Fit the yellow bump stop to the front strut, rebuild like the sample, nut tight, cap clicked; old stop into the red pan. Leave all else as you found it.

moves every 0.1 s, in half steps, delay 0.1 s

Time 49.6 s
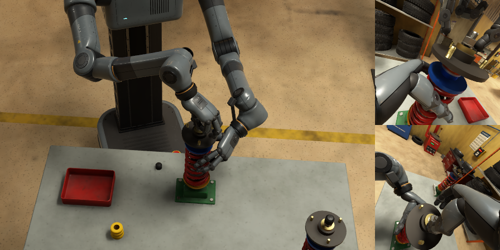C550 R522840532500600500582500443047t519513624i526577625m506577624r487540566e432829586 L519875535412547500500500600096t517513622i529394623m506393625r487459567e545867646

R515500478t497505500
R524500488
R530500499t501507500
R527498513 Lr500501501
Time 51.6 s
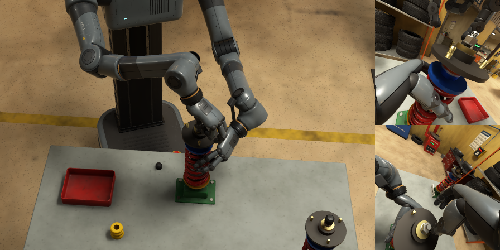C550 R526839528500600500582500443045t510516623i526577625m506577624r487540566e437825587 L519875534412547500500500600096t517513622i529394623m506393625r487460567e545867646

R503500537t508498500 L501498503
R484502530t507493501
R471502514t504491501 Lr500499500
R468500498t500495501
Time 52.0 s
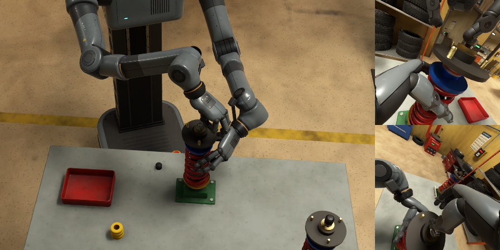C550 R527839534500600500582500443041t519520623i526577625m506577624r487540566e434829587 L520875535412547499500500600096t517513622i529394623m506393625r487460567e545867646

R475500488t497497500
R485500479t495499500 L500500500
R495500474
R504498474t496502500
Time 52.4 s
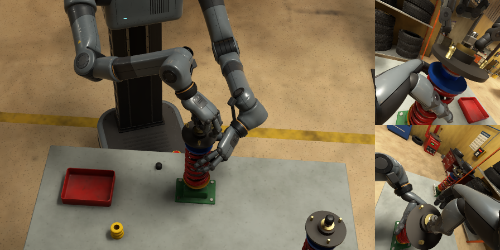C550 R522839532500600500582500443047t519514624i526577625m506577624r487540566e432830587 L519875535412547500500500600096t517513622i529394623m506393625r487459567e545867646

R515500478t497504500
R524500488t498505500
R530500501t500506500
R527498513t503507500 Lr500501501
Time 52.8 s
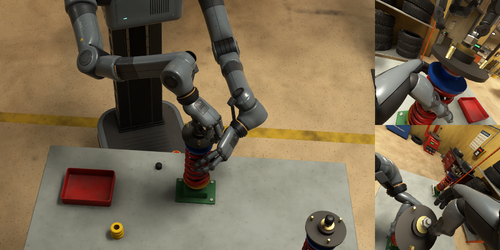C550 R524839528500600501582500443048t513512624i526577625m506577624r487540566e435826587 L519875535412547500500500600096t517513622i529394623m506393625r487459566e545867646

R523498524t505507500
R513500533t508505500
R503500537t509499500 L500498504
R485502528t507493501e475516497
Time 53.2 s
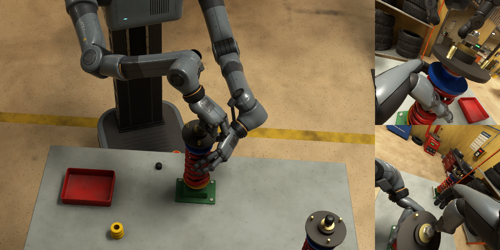C550 R528838530500600500583500444035t513526622i526577625m506577624r487540566e437826587 L519875534412547500500500600096t517513622i529394623m506393625r487460567e545867646

R471502514t504491501 Lr500499500
R463502503t499495501 L497500497
R462500498t497496500
R475500499t496498500
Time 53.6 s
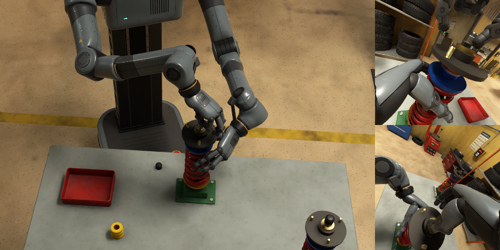C550 R522839534500600500582500443043t520517624i526577625m506577624r487540566e430830587 L519875535412547500500500600096t517513622i529394623m506393625r487460567e545867646

Rt498499500
Rt499500500
hold
R501500498 Lr500500499
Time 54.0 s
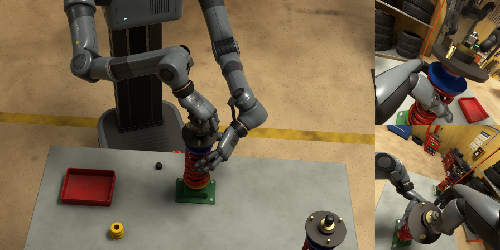C550 R520839534500600500582500443045t517516624i526577625m506577624r487540566e429831586 L519875535412547500500500600096t517513622i529394623m506393625r487459567e545867646

R507500483
R512500470
R516498470
R519498478
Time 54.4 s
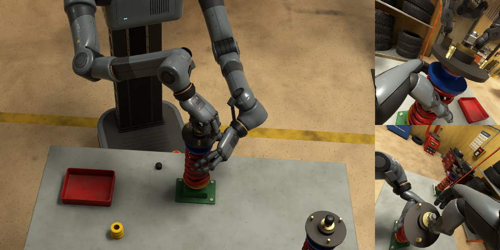C550 R522839530500600501582500443047t517514624i526577625m506577624r487540566e433827586 L519875535412547500500500600096t517513622i529394623m506393625r487459566e545867646

R524498488t500505500 Lr500501501
R528500500
R529498513t503507500
R525498525t506507500
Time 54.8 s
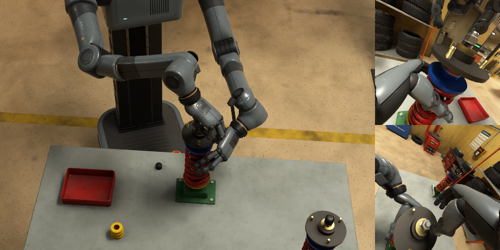C550 R525839527500600501582500443048t512513623i526577625m506577624r487540566e436825587 L519875534412547500500500600096t517513622i529394623m506393625r487460567e545867646

R513498533t508505500
R501500537t508498501 L502498505
R483502528t505494501 L500498504r500499500
R471502514t502493501
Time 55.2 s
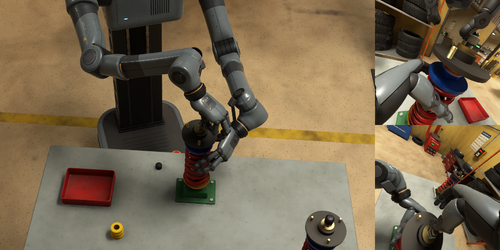C550 R528838533500600500583500444039t519522623i526577625m506577624r487540566e435828587 L520875535412547499500500600096t517513622i529394623m506393625r487460567e545867647

R470500499t499496500
R476500489t496496500 L499500497
R485500479t495498500
R493498474t495500500
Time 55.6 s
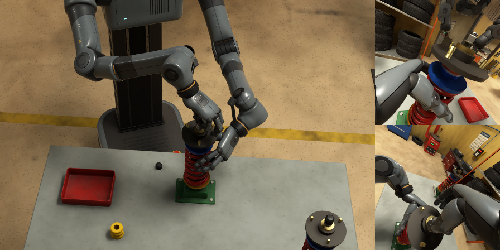C550 R523839534501600500582500443045t520516624i526577625m506577624r487540566e432830587 L519875535412547500500500600096t517513622i529394623m506393625r487460567e545867646

R505498472
R516500476t497504500
R524500488t499506500
R528500500t501507500
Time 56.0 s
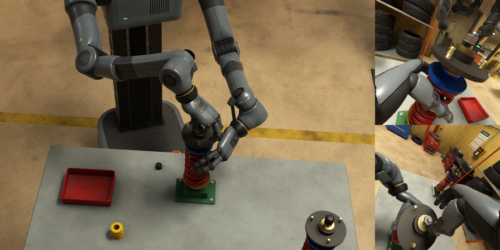C550 R523838528500600501582500443049t514512624i526577625m506577624r487540566e434826586 L519875535412547500500500600096t517513622i529394623m506393625r487460567e545867646

R527498513
R521498523t505505500 Lr500501500
R509500531
R494500532t505496500
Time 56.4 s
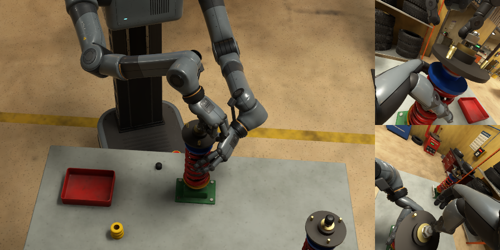C550 R528838530500600500583500444037t515523623i526577625m506577624r487540566e438826587 L519875534412547500500500600096t517513622i529394623m506393625r487460567e545867646

R481502522t503494500
R472500513t501494500 Lr500499500
R466500504500500500500t499495500
R464500499t498496500
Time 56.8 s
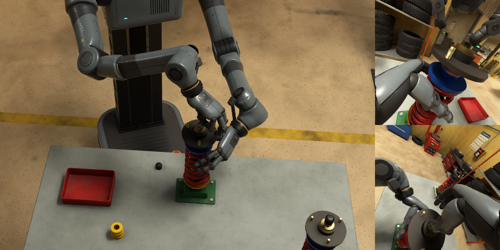C550 R524838535500600500582500443043t520518623i526577625m506577624r487540566e432830587 L519875535412547500500500600096t517513622i529394623m506393625r487460567e545867646

R477502500t498498500
Rt499500500
Rt499501500
hold
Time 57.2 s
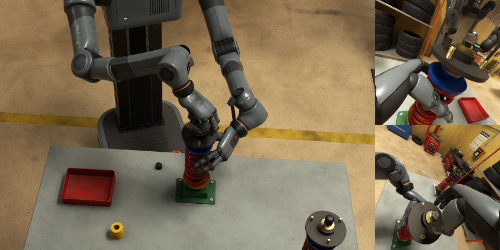C550 R520839534500600500582500443045t518515623i526577625m506577624r487540566e430831587 L519875535412547500500500600096t517513622i529394623m506393625r487459567e545867646

R499498502500502500500t499503500i500497500m500498500
R497498501500512500500t500505500i499495500m500495500
R497498503500522500500i500495500
R496498505500530500500t500504500m500496500
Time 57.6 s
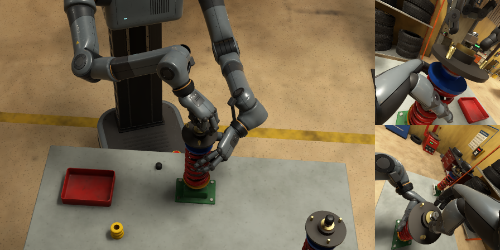C550 R520838534500600500579500438038t517519623i526573625m506574624r487540566e430832587 L519875535412547500500500600096t517513622i529394623m506393625r487459567e545867646

R495498507500534500500t500502500i500498500m500499500
R495498507500532500500t500509499i500495499m500496499r500500498
R497498503500526500500t500503500i500495500m500496500r500500501e503496499
R497498501499516502500t500503500i500495500m500496500r500500501
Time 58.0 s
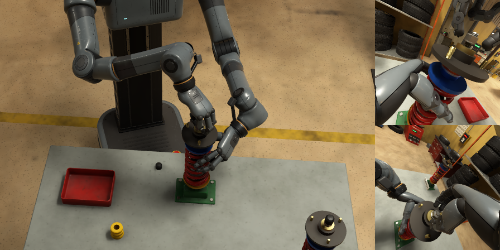C550 R519838535501600500562500422028t517525623i525568624m506570624r487540566e430832587 L519875535412547500500500600096t517513622i529394623m506393625r487459567e545867646

Rt500502501i500496500m500497501
Ri500495500m500496501
Rt500503500i500495500m500496500
Rt500505500i500498500m500494500
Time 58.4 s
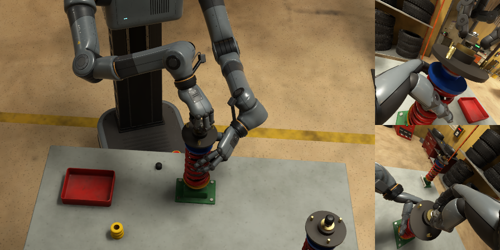C550 R519838535500600500558500419021t517527624i525564625m506566625r487540567e430832587 L519875535412547500500500600096t517513622i529394623m506393625r487459567e545867646

Rt500505500i500501500m500494500
Rt500504500m500499500
Rt500504499i500496499m500497499
Rt501512496i499492498m500493497r500500497
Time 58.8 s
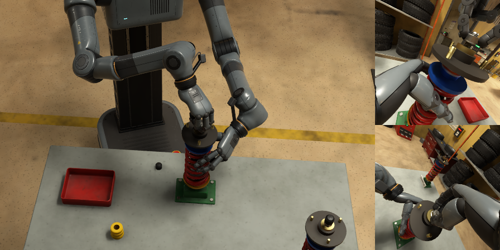C550 R519838535500600500559500419015t517531624i525564625m506562625r487540567e431832587 L519875535412547500500500600096t517513622i529394623m506393625r487459567e545867646

Rt501516495i499490497m500491496
R500498500r500500497 L502500501499500502500
R499482502i499490497m500492496r500500497 L506500500500500506500
R497462501t502515495m500492497r500500497 L513502499497500514500
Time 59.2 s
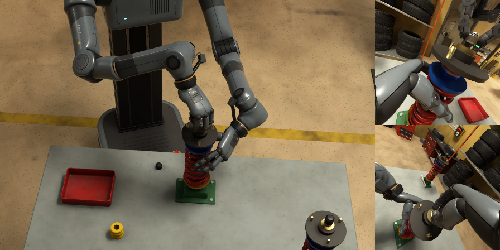C550 R519838535500600500559500419012t517533623i525562625m506560624r487540564e431832587 L520875535412547500500500600096t517513622i529394623m506393625r487459567e545867646

R484454502500502500500r500500497 L522506498496502522500
R464460503500504500500 L528510500495502530500
R438490506500504500500r500500497 L522508500493502534500e505490491
R416524506500506500500 L513510499495502535500e508488490
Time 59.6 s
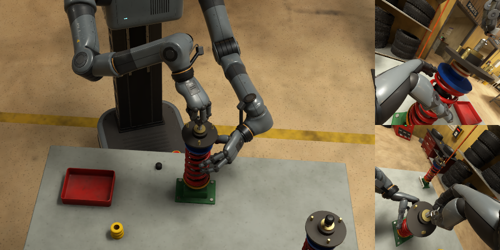C550 R514829536500600500557500418012t517533623i525562625m506560625r487540560e427830586 L524876535404529499500504600096t517513622i529394623m506393625r487459567e545865645

R414556507500508500500t502516494r500501498 L510512497496502533500e503486486
R422576506502508501500t502519494i499489497m500491496 L507512498495500530500
R436590505502508501500t503521492i499488496m500490495r500501499 L503508499495500524500
R447596505502508501500t502519494m500491496r500501499 L502508501498500516500
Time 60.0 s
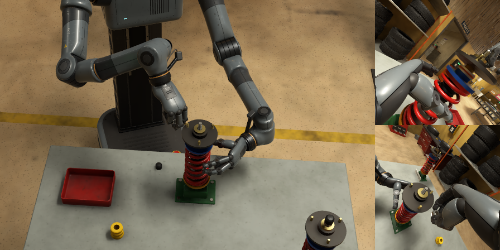C550 R496842537500600500552500415011t517533623i525562625m506560625r487541558e411843591 L526877534400506499500508600096t517513622i529394623m506393625r487459567e545863641

R455602506500508500500t502515495i499490497m500493497r500501499 L502502501499500508500
R461604506500508500500i499491497r500501499
R468606505501508503500
R475606503499508502500
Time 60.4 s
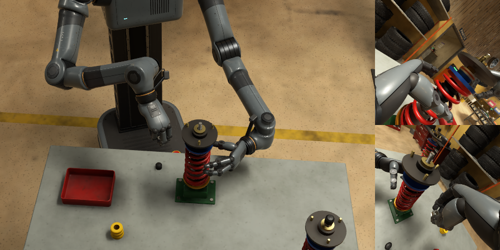C550 R487864538500600500547500412012t517533623i525562625m506560624r486542556e401854600 L526877534400500499499509600096t517513622i529394623m506393625r487459567e545862640

R480608503500508500500
R482608502500508500500e475530537
R485610501500508500500
R489610502500508500500
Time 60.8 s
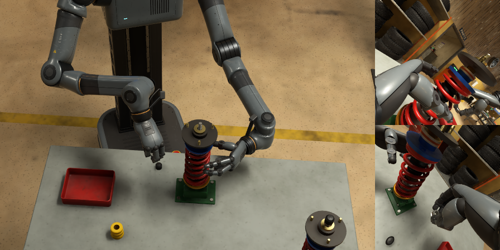C550 R483885539500600500543500410012t517533623i525562625m506560624r486543556e397860606 L526878534400500499499509600096t517513622i529394623m506393625r487459567e545862640

R492610503500508500500t502516495i499490497m500492497
R495608502498506499500t502515495m500493497
R496602500500506500500t502517494i499489496m500492496
R497590501500504500500t503520493i499488496m500491496
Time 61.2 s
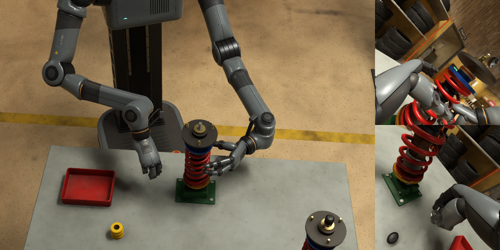C550 R481909539500600500538500407012t517533623i525562625m506560625r486543556e397866613 L526878534400500499499509600096t517513622i529394623m506393625r487459567e545862640

R499568502t503522492i499487495m500490495
R499548502
R498532499t502519493i499489496m500491496e503502503
R500526500t502512497i499493498m500495498e502502501
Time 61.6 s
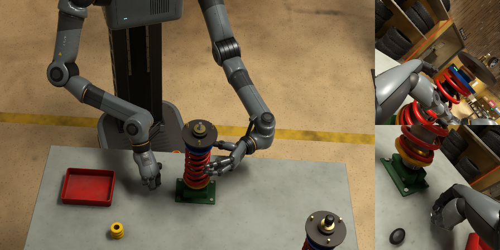C550 R481924539500600500536501407011t517533623i525561625m506560624r486543556e400870617 L526878534400500499499509600096t517513622i529394623m506393625r487459567e545862640

R500516500t501504499i500498499m500498499e502502501
Rt500499500i500501500m500501500e499500502
hold
Rt500499500i500502500m500502500
